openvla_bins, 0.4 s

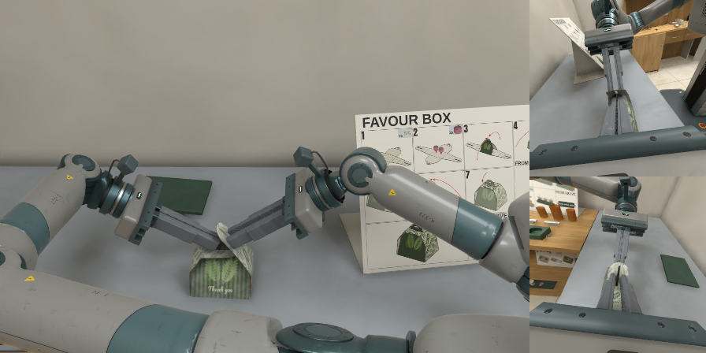R -51 106 1194, -82 45 35, 5 -55 83, 13. L -95 115 1201, 87 42 23, -5 56 -83, 2. Camera 862, 2 -83 -55

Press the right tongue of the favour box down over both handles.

120 128 129 128 128 128 27 128 128 128 128 128 128 0
